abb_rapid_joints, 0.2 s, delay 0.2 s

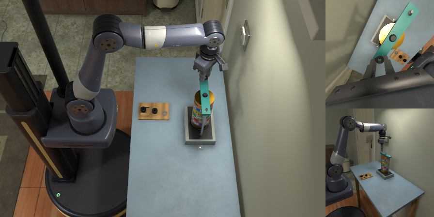R joints -7 30 60 0 90 -133, 548 56 281, 0 0 -100, -65 -76 0, 25. Torso joints 428. Base. Camera 390 -737 1284, 0 54 -84, 100 1 1
MoveAbsJ [-6.5,29.7,60.2,0.0,90.0,-133.1], vmax, fine, tool0;
g_MoveTo 24.8;
Set_torso [427.8];
Set_base [0.0,0.0,0.0];

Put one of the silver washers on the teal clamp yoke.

MoveAbsJ [-6.5,29.8,61.7,0.0,88.4,-133.1], vmax, fine, tool0;
g_MoveTo 16.2;
